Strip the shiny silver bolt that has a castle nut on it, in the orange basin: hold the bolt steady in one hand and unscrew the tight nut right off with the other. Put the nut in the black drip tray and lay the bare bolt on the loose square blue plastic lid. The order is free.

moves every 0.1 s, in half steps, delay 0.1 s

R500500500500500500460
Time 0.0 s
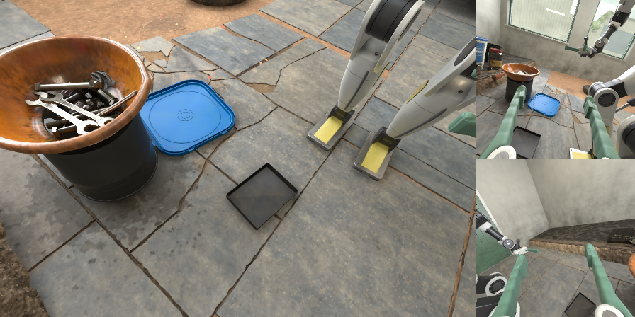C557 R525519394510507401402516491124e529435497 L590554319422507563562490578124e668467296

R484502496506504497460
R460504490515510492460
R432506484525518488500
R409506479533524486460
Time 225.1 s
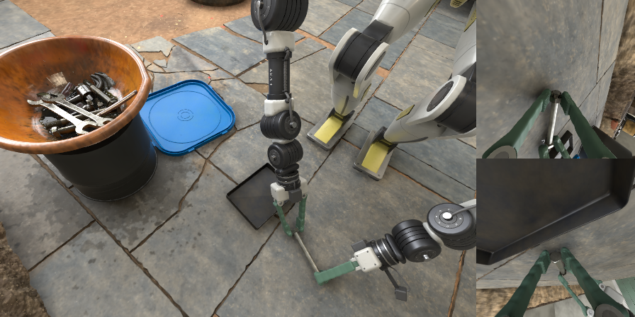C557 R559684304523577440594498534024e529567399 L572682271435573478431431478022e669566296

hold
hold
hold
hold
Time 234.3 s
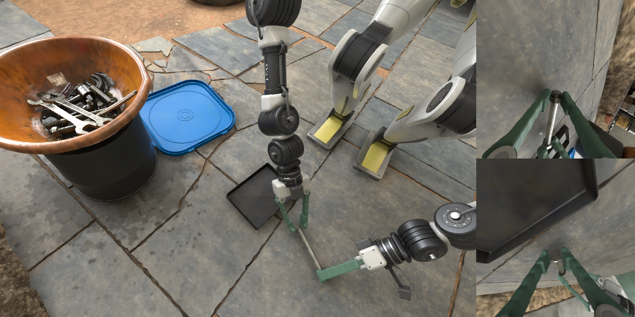C557 R562679307529577443595486529023e526566406 L572678273431569481434428480022e676565295

R528472520505516473500 L502472517498516508500
R527472521505516473500 L501472519498516508500
R527470521503516472500 L501470519498514508500
R525472518503516472500 L501472519498514508500
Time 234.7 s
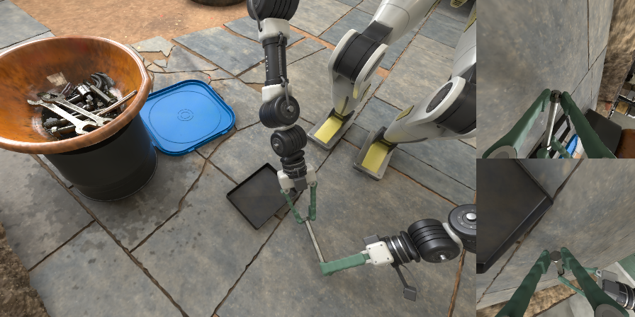C557 R567674311534574443594471518023e527566412 L573673276427567487434426488022e680563292

R523476517503516474500 L501474519498514508500
R520478513502514476500e501498523 L500478516498512508500
R517480511502512479500 L500480516500510509500
R511486508501510485500 L501486512500506509500
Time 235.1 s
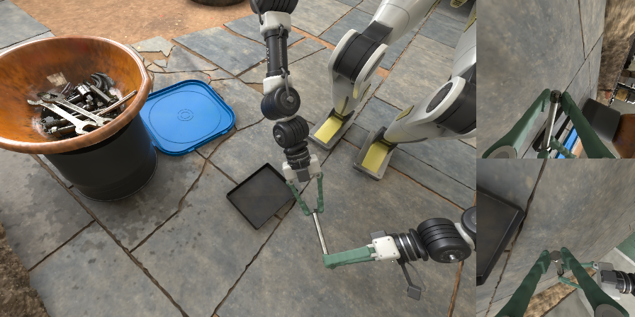C557 R572668315540569440589455507023e528566421 L573667280424565495435424496023e685561287

R507492504499508488500 L501490507501504507500
R503496499
R499498497
hold
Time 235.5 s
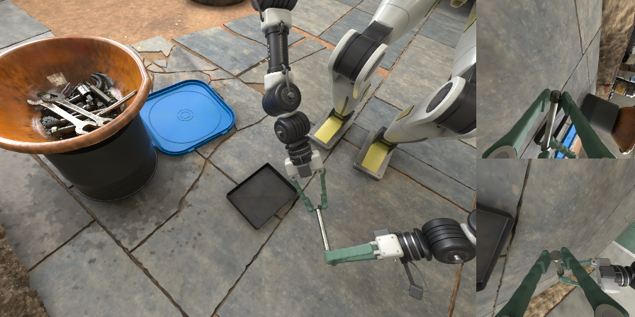C557 R574666317541567439587451504023e529566422 L574666281423564497436423498023e686560287

hold
hold
hold
hold
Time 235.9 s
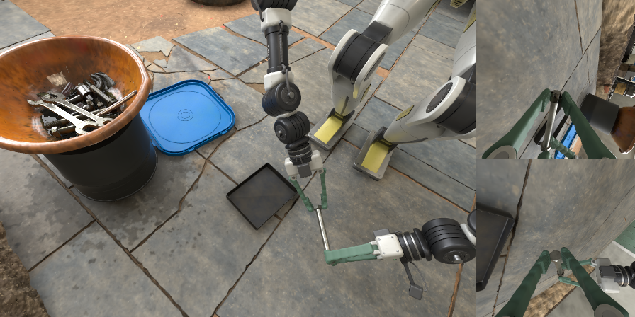C557 R574666317541567439587451504023e529566422 L574666281423564497436423498023e686560287

hold
hold
hold
hold
